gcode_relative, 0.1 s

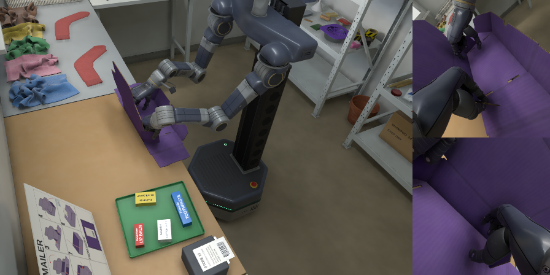R 553 -78 38, 26 -6 -96, 95 20 25, 39, tips 15 10 124, 15 84 126, 6 43 74, -10 40 66, -22 39 59. L 544 113 48, 4 0 -100, -9 100 0, 0, tips 8 -34 124, 19 -40 121, 6 -45 63, -10 -43 56, -22 -42 51. Base. Camera 884 1059 1087, -38 -59 -72, -89 45 10

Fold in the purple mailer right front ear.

T1 G91 G1 X-0.4 Y0.0 Z0.3 A0.0 B0.0 C0.0 S39.3
T1 M100 (index) 0.9 -1.3 -1.0
T2 G91 G1 X-2.0 Y-0.1 Z-5.0
